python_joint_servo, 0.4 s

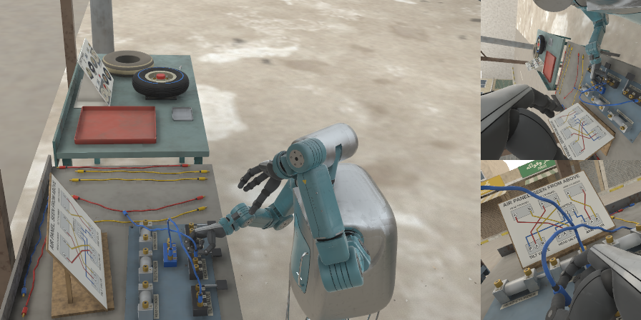R joints 16 24 -30 134 3 -60 97, 484 -66 936, 40 79 -47, 89 -45 -1, 1, tips 18 36 105, 21 58 108, 7 45 62. L joints 149 54 -70 83 125 -102 -49, 387 276 1392, 58 5 -81, 0 100 6, 96, tips 15 12 123, 21 -106 124, 4 -106 125. Torso joints 264. Base. Camera 622 1417 2153, -15 -86 -49, -99 14 7
right.servo_j([0.271, 0.428, -0.532, 2.333, 0.047, -1.045, 1.693])
right.gripper.move(0.001)
right.move_thumb(0.018, 0.036, 0.105)
right.move_index(0.021, 0.058, 0.108)
right.move_middle(0.007, 0.045, 0.062)
left.servo_j([2.599, 0.948, -1.221, 1.451, 2.184, -1.775, -0.854])
left.gripper.move(0.096)
left.move_thumb(0.015, 0.012, 0.123)
left.move_index(0.021, -0.106, 0.124)
left.move_middle(0.004, -0.106, 0.125)
torso.move(0.264)
base.move(0.000, 0.000, 0.000)

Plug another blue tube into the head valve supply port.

right.servo_j([0.253, 0.434, -0.550, 2.299, 0.060, -0.962, 1.683])
right.gripper.move(0.000)
right.move_thumb(0.020, 0.043, 0.102)
right.move_index(0.020, 0.050, 0.104)
left.servo_j([2.600, 0.947, -1.221, 1.449, 2.184, -1.777, -0.854])
